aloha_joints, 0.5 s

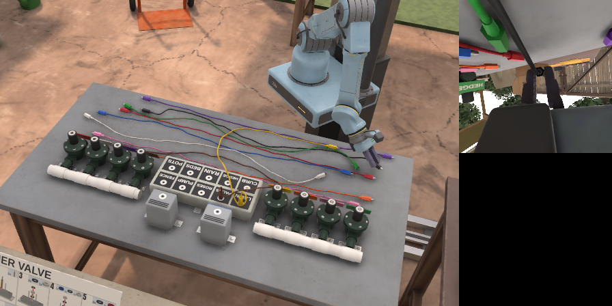R joints -68 43 0 126 127 45 -4, 180 513 44, -16 72 -68, -97 -24 -3, 13. Torso joints 522. Base. Camera 1264 1303 1268, -39 -60 -69, -85 52 3
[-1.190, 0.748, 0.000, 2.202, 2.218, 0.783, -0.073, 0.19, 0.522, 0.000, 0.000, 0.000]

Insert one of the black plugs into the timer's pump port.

[-0.929, 0.623, 0.192, 2.154, 1.570, 0.458, 0.373, 0.00, 0.522, 0.000, 0.000, 0.000]
